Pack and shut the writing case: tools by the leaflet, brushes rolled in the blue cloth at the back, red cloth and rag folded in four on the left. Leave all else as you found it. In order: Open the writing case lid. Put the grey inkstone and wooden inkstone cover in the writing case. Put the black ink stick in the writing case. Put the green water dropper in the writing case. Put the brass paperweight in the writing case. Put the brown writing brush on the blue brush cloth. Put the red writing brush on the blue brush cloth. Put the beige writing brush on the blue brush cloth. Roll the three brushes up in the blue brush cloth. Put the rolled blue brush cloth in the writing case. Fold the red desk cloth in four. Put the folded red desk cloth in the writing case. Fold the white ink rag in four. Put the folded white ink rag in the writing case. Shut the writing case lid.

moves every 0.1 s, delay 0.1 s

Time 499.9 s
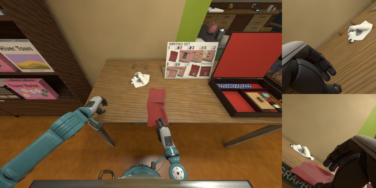C549 R524629307483564575501424564035t515521624i521572625m505572625e576602200 L449608325509593534499535406018t515470624i521436625m504437625e390592240 E500549

hold
R500501500502500500500
R501503500503500500500
R501505501503500500500
R502506501503500500500
R502507500504500500500
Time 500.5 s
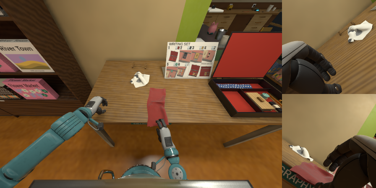C549 R524630308483561578501421562035t515521624i521572625m505572625e578602202 L449608325509593534499535406018t515470624i521436625m504437625e390592240 E500549

R502506501505500500500
R501505501505500500500
R501505502505500500500
R502505502505500500500
R502504503505500500500
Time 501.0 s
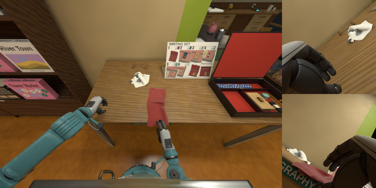C549 R525633308483554582501416555035t515521624i521572625m505572625e582603207 L449608325509593534499535406018t515470624i521436625m504437625e390592240 E500549

R502504504505500500500
R501503507505500500500
R501503509504500500500
R501502511503500500500
R501500510503500500500
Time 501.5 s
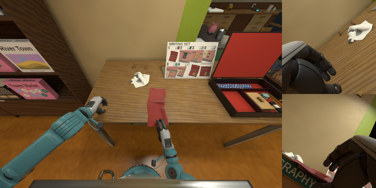C549 R526635311483546587501412547035t515521624i521572625m505572625e583605213 L449608325509593534499535406018t515470624i521436625m504437625e390592240 E500549

R501497509503500500500
R500494505
R500489502
R500487501499500500500
R500488502497500500500
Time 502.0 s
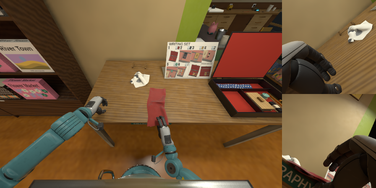C549 R526632315483543589500410544035t515521624i521572625m505572625e583605216 L449608325509593534499535406018t515470624i521436625m504437625e390592240 E500549

R500491504496500500500e496499492
R500495505496500500500e494500494
R500497506497500500500e495501497
R500499505
R500499503499500500500
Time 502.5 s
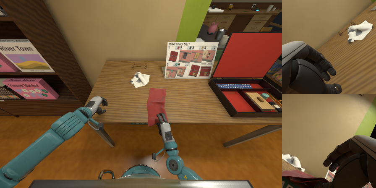C549 R527628317483548586500413549035t515521624i521572625m505572625e581605213 L449609325509593534499535406018t515470624i521436625m504437625e390592240 E500549

hold
R500500500
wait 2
Ri500499500
Rt500504500i500495500m500496500
R500501499
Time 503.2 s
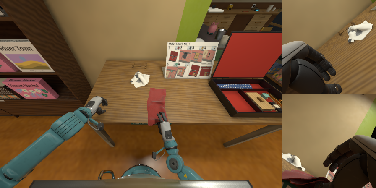C549 R526628318483549585500413550035t515522624i521571625m505571625e581605213 L449608325509593534499535406018t515470624i521436625m504437625e390592240 E500549

R500502499i500495500m500496500
R500502498t500503500i500495500m500496500
R500502498t500503500i500495500m500496500
R500502498i500495500m500496500
R500502499t500503500i500495500m500496500
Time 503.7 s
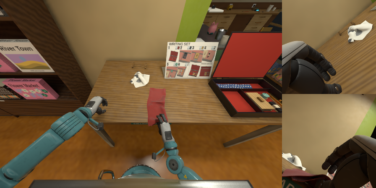C549 R526629317483549585500413550022t515527624i521563626m505565625e581605213 L449608325509593534499535406018t515470624i521436625m504437625e390592240 E500549

R500502499t500503500i500494500m500496500
R500503498t500504500i500494500m500496500
Rt500504500i500494499m500496500
R500502498t500504500i500494499m500496500
R500502498t500504500i500495500m500496500
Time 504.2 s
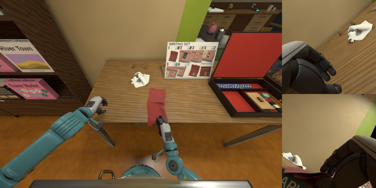C549 R526630316483549585500413550010t516532624i521554625m505559625e582605213 L449608325509593534499535406018t515470624i521436625m504437625e390592240 E500549

Rt500504500i500496500m500496500
R500501499t499504500i500495499m499496500
R500501500t499504500m499495500
Rt500505500i500496499m500495500
Rt500506500m500495500
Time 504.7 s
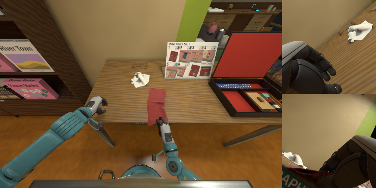C549 R526631316483549585500413550001t515535625i522550625m504553625e582605213 L449608325509593534499535406018t515470624i521436625m504437625e390592240 E500549

Rt500503499i499498499
Rt500508498i499495498m500497499
Rt501513496i499492497m501496498
Rt501517495i499491497m501495497
hold
hold
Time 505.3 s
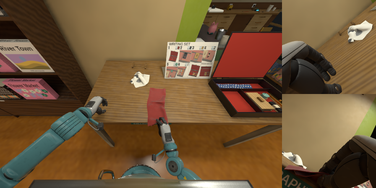C549 R526631316483549585500413550000t515534625i522549625m504550626e582605213 L449608325509593534499535406018t515470624i521436625m504437625e390592240 E500549

hold
R500499497
R500497493500501500500
R501496490500502499500
R501495490
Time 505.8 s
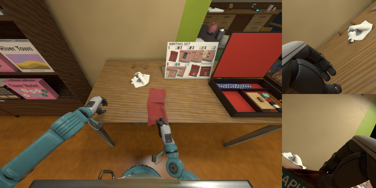C549 R526630314484549586501413550000t515535625i522550626m504550626e582605212 L449608325509593534499535406018t515470624i521436625m504437625e390592240 E500549

R500493489500501499500
R500492488500502499500
R500491488500502499500
R500490489500502499500
R500489490500502499500
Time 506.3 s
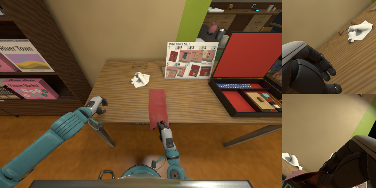C549 R527626308488550586501414550000t515535625i522550626m504550626e582603206 L449608325509593534499535406018t515470624i521436625m504437625e390592240 E500549

R500488492499502499500
R500487493
R500487493499501499500
R500487494
R500487494499501499500e492495486
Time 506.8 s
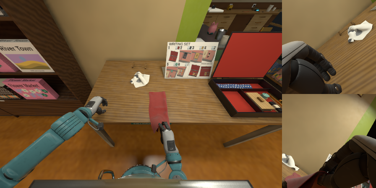C549 R527620304491551585500414552000t515535625i522550626m504550626e580600199 L449608325509593534499535406018t515470624i521436625m504437625e390592240 E500549

R500487495499502499500e491496487
R500488497e493497490
R500490498e496497494
R500493499e497498496
Re498499498
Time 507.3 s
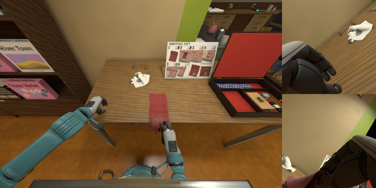C549 R527613302493552585500415552000t515535625i522550626m504550626e577598193 L449608325509593534499535406018t515470624i521436625m504437625e390592240 E500549

R500499500
R500499500
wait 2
R500500500499500500500
Re501501501
Re510502509
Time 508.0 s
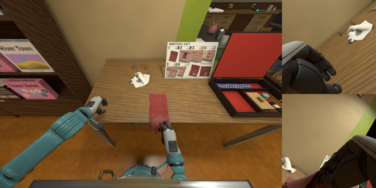C549 R527613302493553585500415553000t515535625i522550626m504550626e576598193 L449608325509593534499535406018t515470624i521436625m504437625e390592240 E500549

Re519504517
R500500500e523504522
R500499501e519504521
R500496505497501499500e506503511
R501493509494502499500
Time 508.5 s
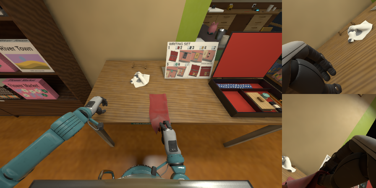C549 R527612302493553585500415553000t515535625i522550626m504550626e585599200 L449608325509593534499535406018t515470624i521436625m504437625e390592240 E500549

R501489513493502500500
R501488516492502500500
R501487518490503499500
R501487518490502499500
R500489518490502499500
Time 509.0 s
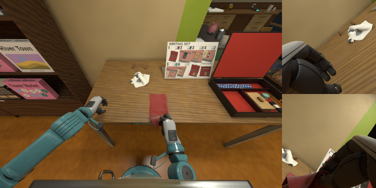C549 R528608309497564577502423564000t515535625i522550626m504550626e577602202 L449608325509593534499535406018t515470624i521436625m504437625e390592240 E500549

R500491519489502500500
R500492519489502500500e494512536
R501494519489501499500e497510540
R501495519489501499500e498508542
R500495519489501500500e499505545
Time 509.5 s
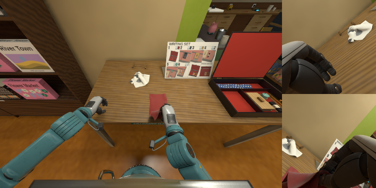C549 R528604318500578563504437578000t515535625i522550626m504550625e572608217 L449608325509593534499535406018t515470624i521436625m504437625e390592240 E500549

R500496519489501500500e500502547
R501497519489501499500e500499547
R501497519489501499500e500496546
R501497519489501500500e499494543
R501498519489501500500e496493538
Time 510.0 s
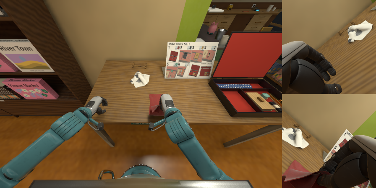C549 R528602328502589546505454589000t515535625i522550626m504550625e572609242 L449608325509593534499535406018t515470624i521436625m504437625e390592240 E500549

R501500520489501500500e497491536
R501502520489500501500e500489534
R501504520489500501500e500489530
R501506520489500501500e501488528
R501508521489500501500e502487526
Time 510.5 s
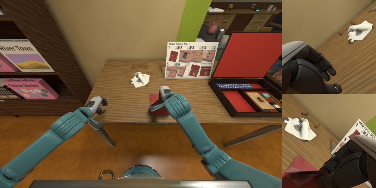C549 R529603337502596527506473596000t515535625i522550625m504549625e571604260 L449608325509593534499535406018t515470624i521436625m504437625e390592240 E500549

R502511521489500501500e501488523
R502513520490500501500e502487522
R501513519491500500500e504487520
R502512517492500500500e500489516
R501510513493500501500e497493511
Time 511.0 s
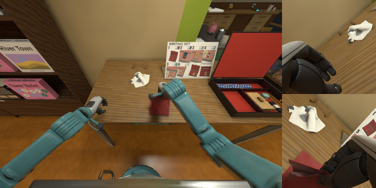C549 R530609347501600508506492600000t514535625i522550625m504549625e573597273 L449608325509593534499535406018t515470624i521436625m504437625e390592240 E500549

R500507509495500501500
hold
hold
R500500500
hold
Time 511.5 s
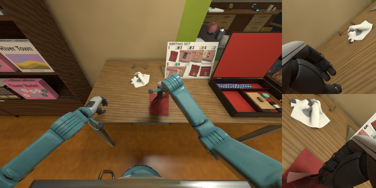C549 R530612351500600500506500600000t513537625i521549625m504549625e571595276 L449608325509593534499535406018t515470624i521436625m504437625e390592240 E500549

hold
hold
hold
hold
hold
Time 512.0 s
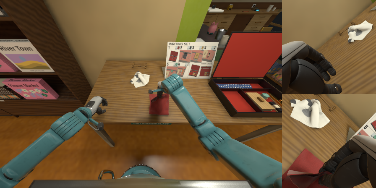C549 R530612351500600500506500600000t513537625i521549625m504549625e571595276 L449608325509593534499535406018t515470624i521436625m504437625e390592240 E500549

hold
hold
hold
hold
hold
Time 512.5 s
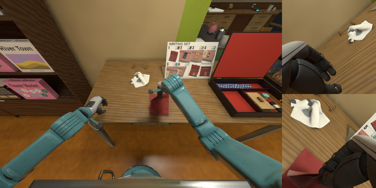C549 R530612351500600500506500600000t513537625i521549625m504549625e571595276 L449608325509593534499535406018t515470624i521436625m504437625e390592240 E500549

hold
hold
hold
hold
hold
R501502503498501500500
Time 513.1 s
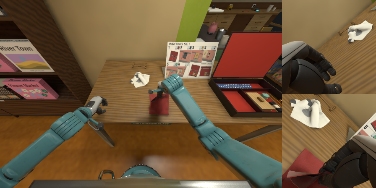C549 R530612351500600500506500600000t513537625i521549625m504549625e571595276 L449608325509593534499535406018t515470624i521436625m504437625e390592240 E500549

R501504506496502500500e501493509
R501506510494503501500e501490512
R502507511493503501500e500488513
R501509512493503501500e499487515
R501510513492504501500e500485516
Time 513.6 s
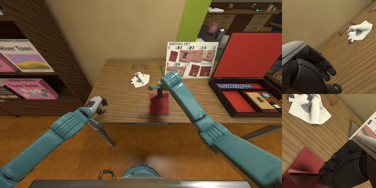C549 R530615355499600492510508599000t513537625i521549625m504549625e571591281 L449608325509593534499535406018t515470624i521436625m504437625e390592240 E500549

R502511514492505501500e499484517
R502511514492504501500e498483516
R502512513492504501500e494485514
R502513514492504502500
R502514514492504502500
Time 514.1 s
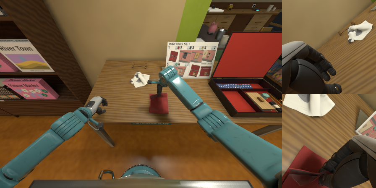C549 R531620361496597477517523596000t513537625i521549625m504549625e570583289 L449608325509593534499535406018t515470624i521436625m504437625e390592240 E500549

R502515514492503502500
R502514512493503502500
R501513511494503501500
R501511509495503501500
R501509507496502501500
